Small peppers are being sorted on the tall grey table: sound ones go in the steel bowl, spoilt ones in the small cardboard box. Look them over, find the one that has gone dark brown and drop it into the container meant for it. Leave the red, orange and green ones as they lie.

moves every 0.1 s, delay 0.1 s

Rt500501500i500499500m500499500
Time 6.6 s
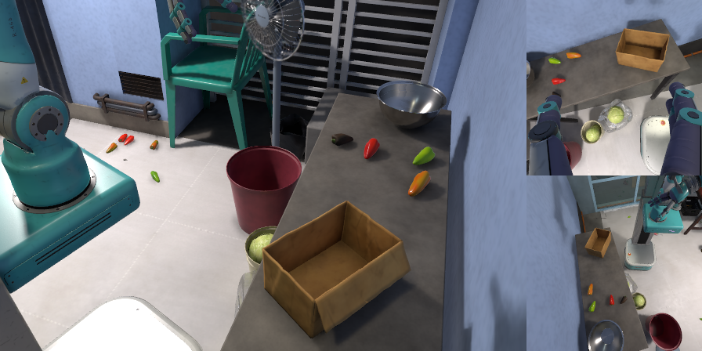C538 R476567446565567465446509416106t500437622i510562623m490562623e403520412

R504505504499499501500t500509500i500491500m500491500
R511513509498496502500t500512500i500488500m500488500
R519522517496493504500t500511500i500489500m500489500
R526529522495490505500t500509499i500490499m500490499
R530534525495489505500t500507499i500490499m500490499
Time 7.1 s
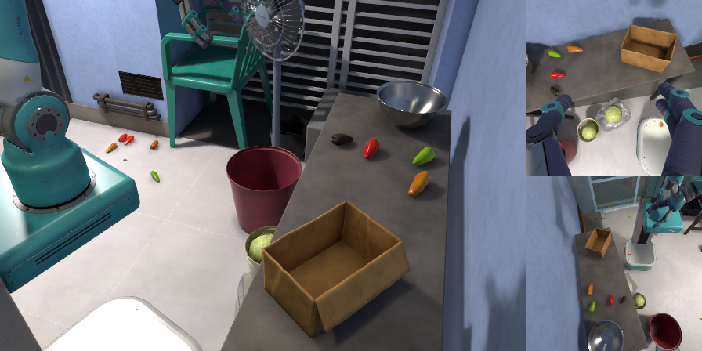C538 R482574451565568467452504413088t500448623i510550624m490550624e406521416

R531535527496488504500t500506500i500489500m500489500
R530535527496488503500t500506500i500495500m500495500
R530535526497488503500t500506500i500495500m500495500
R530536526497488502500t500502500i500499500m500499500
R531536526498488502500t500505501i500491500m500491500
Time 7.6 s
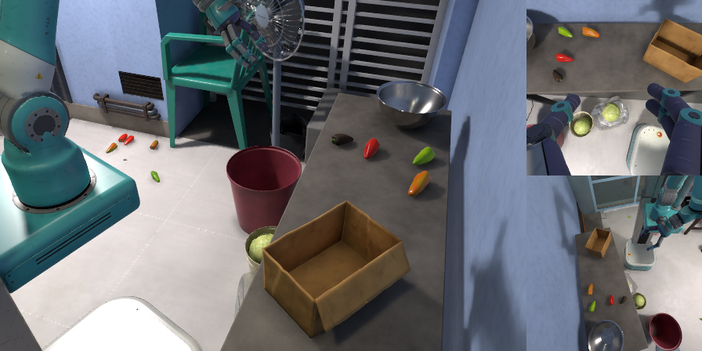C538 R498592465566571474470494405068t500458622i510540623m490540623e420526432

R531536526498487502500t500501500i500498500m500498500
R530536526499487501500t500504500
R530536526499487501500t500511499i500493500m500493500
R530537525499487500500t500502500i500502500m500502500
R530537525499487500500
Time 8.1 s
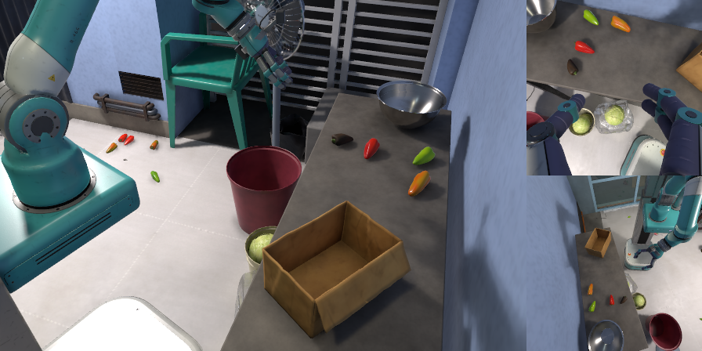C538 R513611478568572486491489401055t500464622i510534623m490534623e434536444

R530537525500487500500t500496500
R530537524500487499500
R530538524500486499500
R530538523500486498500
R529539523501486498500
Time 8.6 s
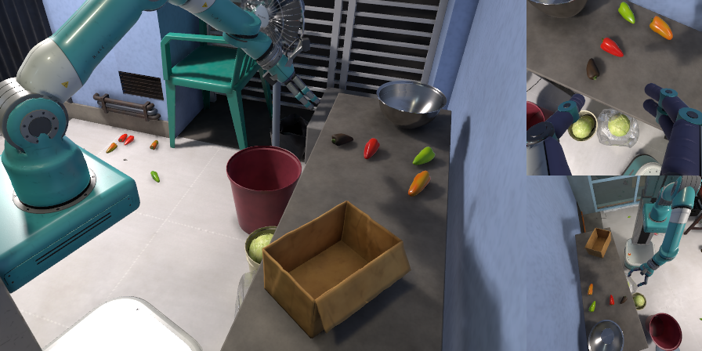C538 R529631491569572501514488402062t500462622i510538623m490538623e447553452

R526537520501487498500
R522534516501489498500
R517527511501491497500
R512521507500493498500
R507513504500496499500
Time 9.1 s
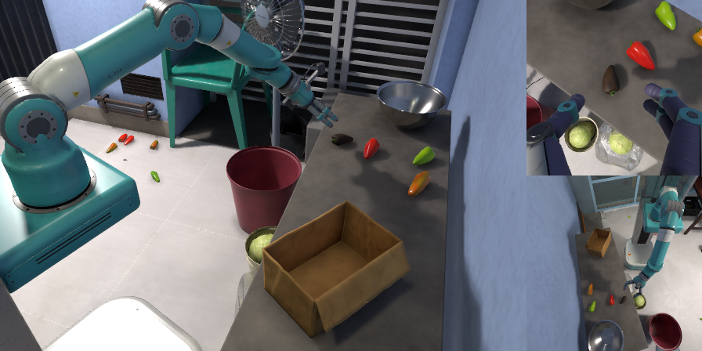C538 R540648499570570514532487406062t500462622i510538623m490538623e456572456

R504505503
hold
R500500500
hold
hold
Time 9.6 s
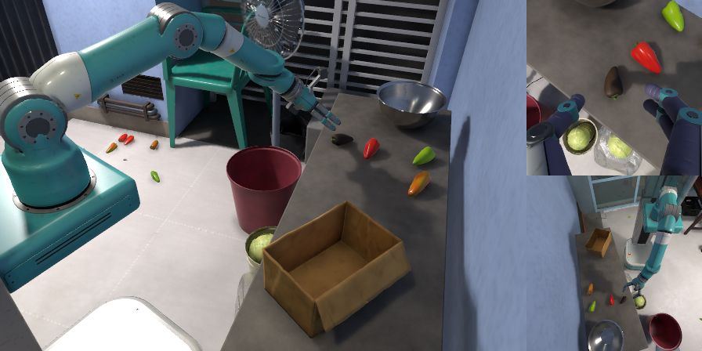C538 R541651500570570516534487407062t500462622i510538623m490538623e458576456

R501501500t500501500i500499500m500499500
R505509501t500505500i500495500m500495500
R510519501500499500500
R514526502501498499500i500495500m500495500
R515528502501498498500t500503500i500498500m500498500
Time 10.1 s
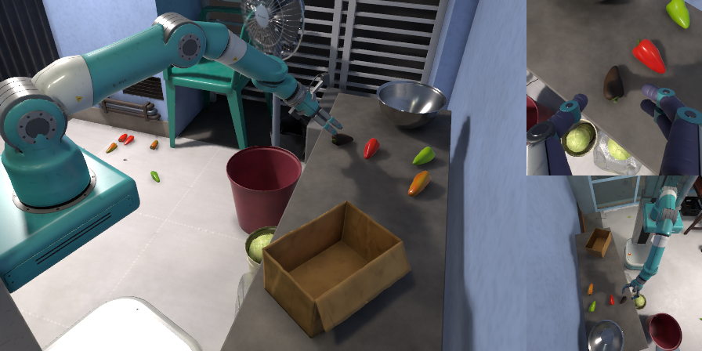C538 R544656500570570516535487407054t500465622i510534623m490534623e459581456

R512525502501499498500t500513498i500490499m500490499
R509520502501499498500t500504500i500497500m500497500
R507513502501499498500t500513497i500489498m500489498
R505508502501500498500t500495500i500502500m500502500
hold
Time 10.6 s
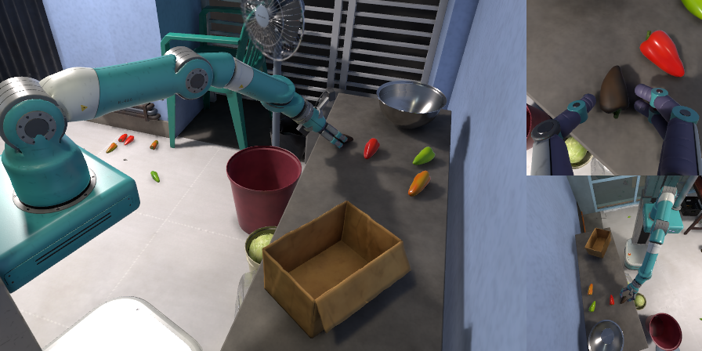C538 R549666501572567519536488407036t500476621i510526622m490526622e461597455

Rt500492501
R500500500
hold
Rt500504500i500496500m500496500
hold
Rt500505500i500495500m500495500
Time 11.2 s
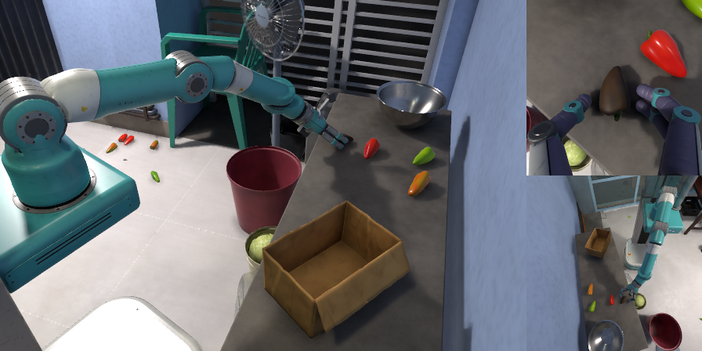C538 R549667502572566519535488407044t500470622i510529623m490529623e461599455

Rt500504500i500496500m500496500
Rt500504500i500496500m500496500
Rt500504500i500496500m500496500
Rt500504500i500496500m500496500
Rt500504500i500496500m500496500
Rt500504500i500496500m500496500
